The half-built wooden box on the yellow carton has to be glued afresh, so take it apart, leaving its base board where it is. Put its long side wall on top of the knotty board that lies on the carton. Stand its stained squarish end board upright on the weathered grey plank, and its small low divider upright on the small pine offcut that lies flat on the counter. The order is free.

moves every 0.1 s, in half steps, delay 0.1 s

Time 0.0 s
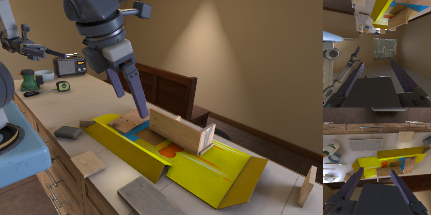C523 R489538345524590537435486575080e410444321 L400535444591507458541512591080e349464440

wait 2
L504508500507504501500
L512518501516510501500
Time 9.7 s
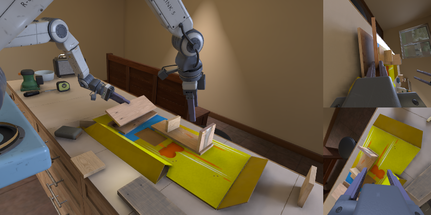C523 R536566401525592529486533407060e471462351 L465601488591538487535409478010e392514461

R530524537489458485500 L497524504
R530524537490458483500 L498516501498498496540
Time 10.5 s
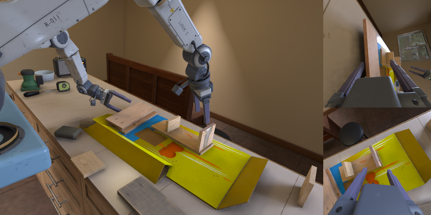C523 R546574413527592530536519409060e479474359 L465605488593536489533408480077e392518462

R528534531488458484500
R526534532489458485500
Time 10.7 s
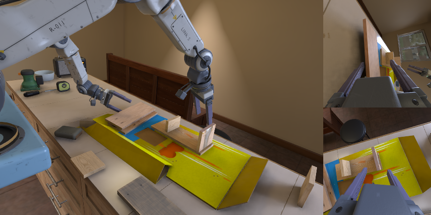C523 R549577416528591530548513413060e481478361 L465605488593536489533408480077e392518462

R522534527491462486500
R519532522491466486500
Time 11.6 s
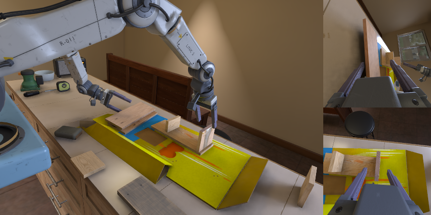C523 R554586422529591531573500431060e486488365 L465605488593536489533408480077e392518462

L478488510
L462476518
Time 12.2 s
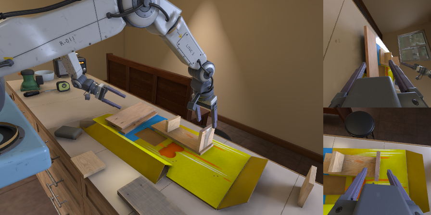C523 R554586422529591531572500431060e486488365 L456596492592538489536409480061e386509463

L514442478506504528500
L538456463508506536500
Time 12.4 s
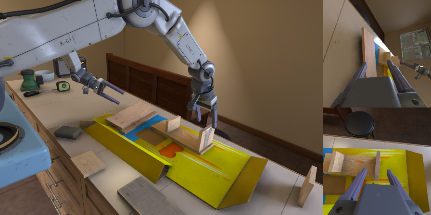C523 R554586422529591531572500431060e486488365 L456591490588545488542412478061e387500460

L555468452510506540500
L563480446511510543500
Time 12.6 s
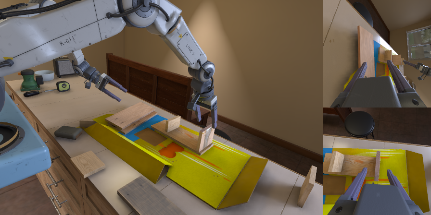C523 R554586422529591531572500431060e486488365 L459588488584553488550417476061e389496458

L570486441513510542500
L574490441516512543500
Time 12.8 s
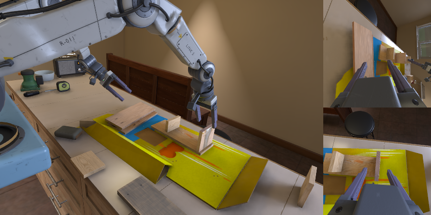C523 R554586422529591531572500431060e486488365 L467586481573567488561427470061e397487449

L578494439519512540500
L582496440522514538500
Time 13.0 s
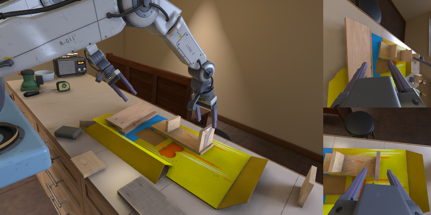C523 R554586422529591531572500431060e486488365 L472586477566574489567435465061e400485446

L586498438525514535500
L590500438530514532500
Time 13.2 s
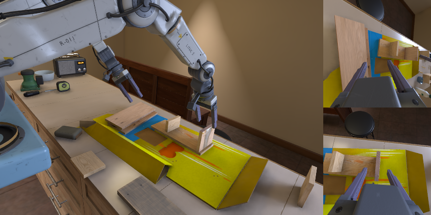C523 R554586422529591531572500431060e486488365 L481586470554584492574448456061e409482437

L593502439532514527500
L596506440537514522500
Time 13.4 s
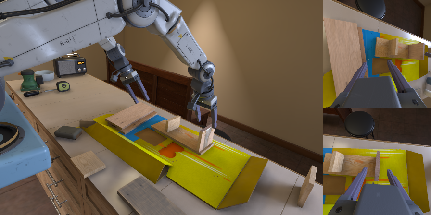C523 R554586422529591531572500431060e486488365 L487586466548588497575457450061e412482433

L595510444540514519500
L595516449543512515500
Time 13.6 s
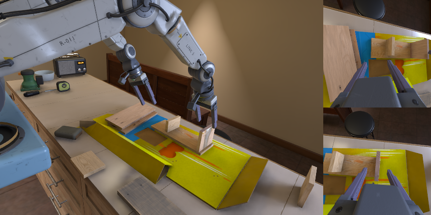C523 R554586422529591531572500431060e486488365 L496586461542591505575468442061e419484427

L592522457543510511500
L584530467541508507500
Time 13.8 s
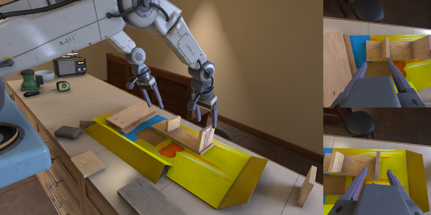C523 R554586422529591531572500431060e486488365 L506589455537591518574482435061e427489418

L571536478537506505500
L553534491532504503500
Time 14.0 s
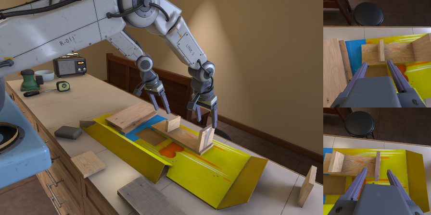C523 R554586422529591531572500431060e486488365 L513592453536589527572492432061e432495413

L537530498525504502500
L521518501
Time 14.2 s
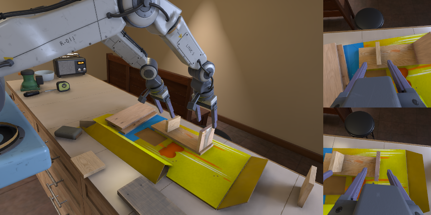C523 R554586422529591531572500431060e486488365 L516594452536587533572497431061e434498412

hold
hold
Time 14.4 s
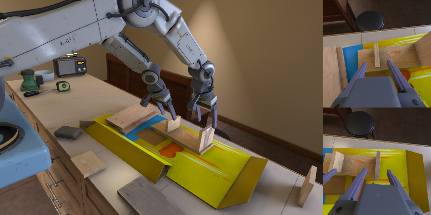C523 R554586422529591531572500431060e486488365 L518596453536586536571500430061e436502410

hold
R505516506 L505516506
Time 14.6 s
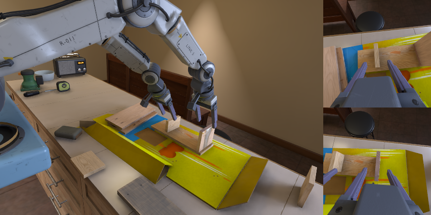C523 R554586422529591531572500431060e486488365 L518596452536586536571500430061e436502410

R512534512 L513532514
R518556520 L522554523
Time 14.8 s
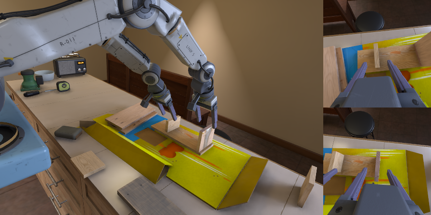C523 R554587422529591531572500431060e486489366 L519597453536586536571500430061e436503410

R521564521 L526560528
R517554518 L522552523
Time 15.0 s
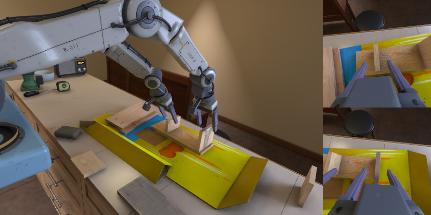C523 R556592424529591530572500431060e487494367 L521602455536586536571500430061e437508411

R513538514 L515536517
R506518508 L508516507
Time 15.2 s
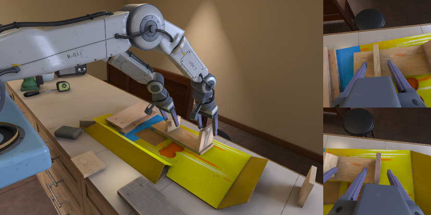C523 R558597426529591530572500431060e489500369 L523607457536586536571500430061e438517412

hold
R500502500
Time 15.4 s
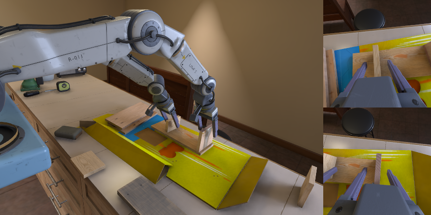C523 R558599427529591530572500431060e490502369 L523608458536586536571500430061e438520413

R500500500500500500460 L500500500500500500460
R500500500500500500460 L500500500500500500460
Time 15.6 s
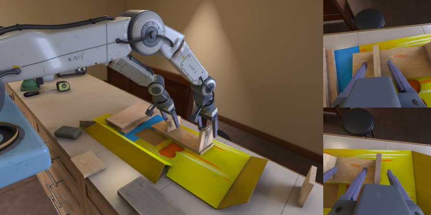C523 R558599427529591530572500431060e490503369 L523608458536586536571500430061e438520413

R500500500500500500460 L500500500500500500460
R499500498500500500476 L500500500500500500475
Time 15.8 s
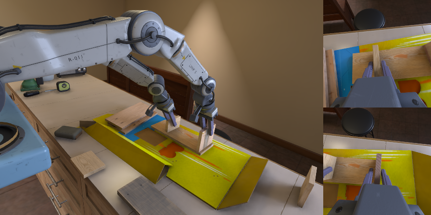C523 R558599427529591530572500431016e490503369 L523608458536586536571500430017e438521413

hold
hold
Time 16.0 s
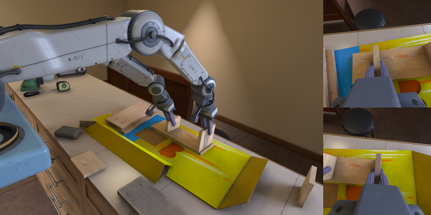C523 R558599427529591530572500431014e490503369 L523608458536586536571500430015e438521413

R500498500 L500498500
R499490498 L497490499
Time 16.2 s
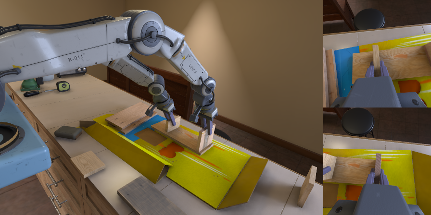C523 R558599426529591530572500431013e490503369 L523608458536586536571500430015e438521413

R496480495 L494480496
R489462492 L489462494
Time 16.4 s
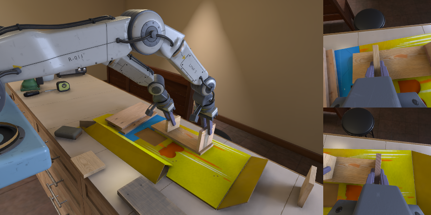C523 R558597426529591530572500431013e489501369 L523607458536586536571500430015e438519413

R483452488 L482452491
R483450488 L481452491
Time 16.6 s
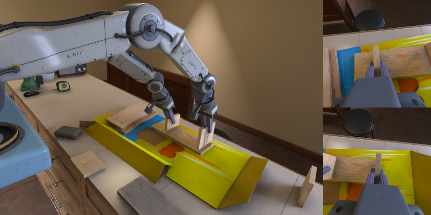C523 R557594425529591531572500431013e488497368 L522603457536586536571500430015e438513413

R485460487 L481460493
R490476493 L489476496
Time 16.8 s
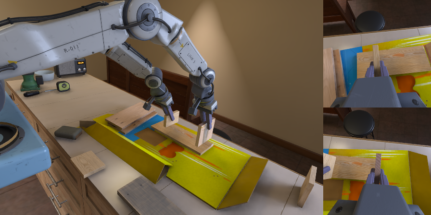C523 R555590424529591531572500431013e487493367 L520599456536586536571500430015e437508412

L495488498
hold
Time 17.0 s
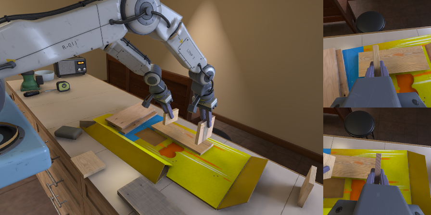C523 R555588424529591531572500431013e487492367 L519597456536586536571500430015e436506412

hold
hold
R491494485500494500500 L488496488500494500500
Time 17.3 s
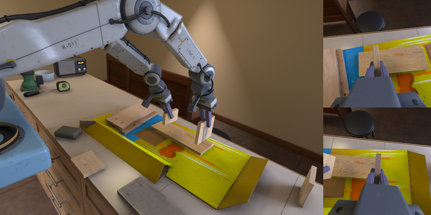C523 R555588424529591530572500431013e487492367 L519597456536586536571500430015e436506412

R479490465500488500500 L470492474500486500500
R464482437500478500500 L448486454500476500500
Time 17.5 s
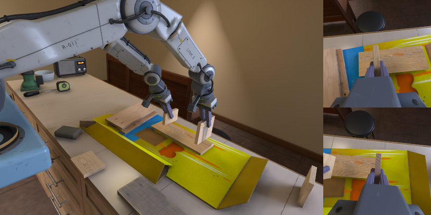C523 R554588423528591531574500432013e486489365 L518597455535586537573500431015e436503411

R449480415500468500500 L427482437501466502500
R437480399500462500500 L412482424501460502500
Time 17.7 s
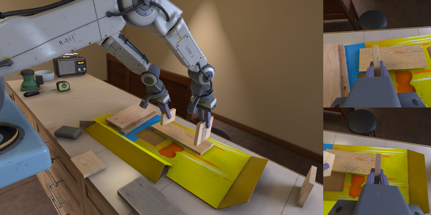C523 R552587419527591532577500436013e486486363 L515596452534586539576499435015e436500409

R431480391500458500500 L404482417500456500500
R430484387500456500500 L400484414500454500500
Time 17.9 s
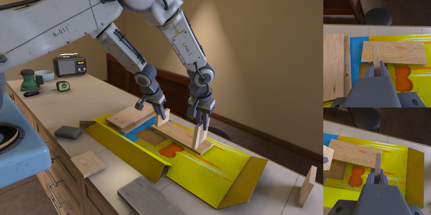C523 R545585408522591536585500447013e484476355 L505594444527586544585500447015e433490402

R430488387498454501500 L398488413500452500500
R429490385498454501500 L398490413498452501500
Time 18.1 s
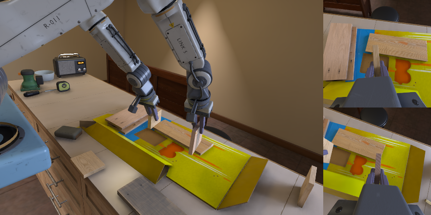C523 R540584400519591538590500456013e483473352 L499593438523586546590499456015e432487399

R429492385498454501500 L398492413498452501500
R428498384500456500500 L397496411499452503500
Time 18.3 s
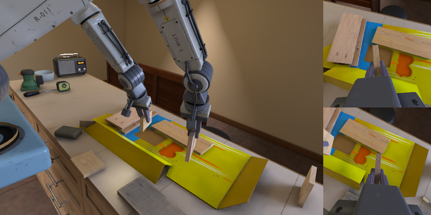C523 R534583390513591540595500469013e482469345 L490592430516586549595499469015e431483394

R428504384500456500500 L396498410499452503500
R428512384500456500500 L398504409499454503500
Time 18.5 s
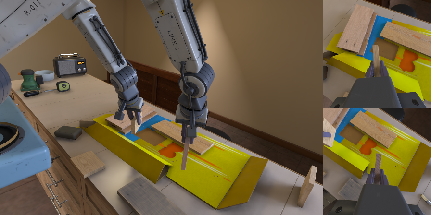C523 R526582377506591542599500485013e480464336 L478592421507586551599499487015e428478386

R430520387498456501500 L396508410498454501500
R435534394498460501500 L399514410500452500500
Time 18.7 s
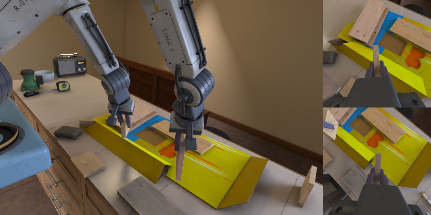C523 R520583367501591542600500498013e480463331 L469592413500586551600500501015e427477381

R440548404498466501500 L401522411500454500500
R451560424498476501500 L407536415499458503500
